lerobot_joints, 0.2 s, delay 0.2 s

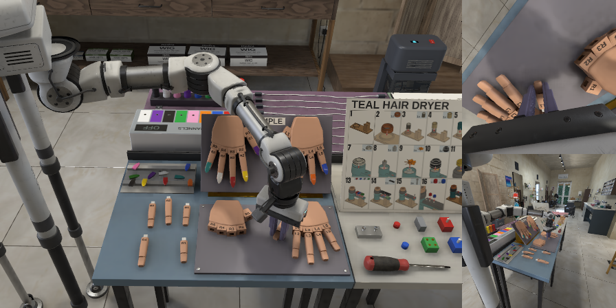R joints 6 94 99 76 -95 -82 57, 679 -422 883, 1 1 -100, -66 75 0, 15. Torso joints 655. Base. Camera 350 -989 1665, 26 73 -64, 95 -32 2
{"j1.pos": 6.4, "j2.pos": 93.9, "j3.pos": 99.5, "j4.pos": 76.5, "j5.pos": -95.5, "j6.pos": -82.0, "j7.pos": 56.8, "grip.pos": 14, "t1.pos": 655.1, "forward.pos": 0.0, "left.pos": 0.0, "turn_left.pos": 0.0}

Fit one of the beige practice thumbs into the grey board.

{"j1.pos": 5.7, "j2.pos": 93.6, "j3.pos": 99.3, "j4.pos": 76.1, "j5.pos": -95.4, "j6.pos": -82.2, "j7.pos": 57.8, "grip.pos": 0, "t1.pos": 655.0, "forward.pos": 0.0, "left.pos": -0.1, "turn_left.pos": 0.0}
